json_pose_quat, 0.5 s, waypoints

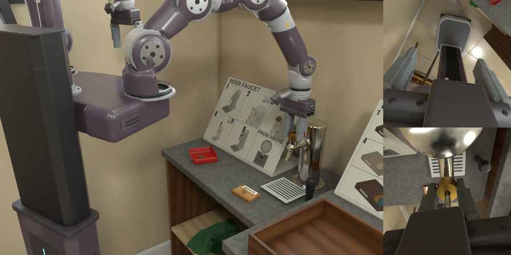R 426 -462 210, -1 1 -100, -30 -95 0, 32. L 321 121 461, 0 0 -100, 0 -100 0, 94. Base. Camera -603 -763 674, 76 51 -39, 55 -83 -2
{"right": {"position": [0.426, -0.462, 0.210], "rotation": [0.002, -0.988, 0.154, 0.005], "gripper": 0.032}, "left": {"position": [0.321, 0.121, 0.461], "rotation": [0.001, -1.000, 0.000, -0.001], "gripper": 0.094}, "base": [0.000, 0.000, 0.000]}

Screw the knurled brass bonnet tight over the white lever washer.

{"right": {"position": [0.426, -0.463, 0.210], "rotation": [0.001, -0.761, 0.649, 0.003], "gripper": 0.000}}
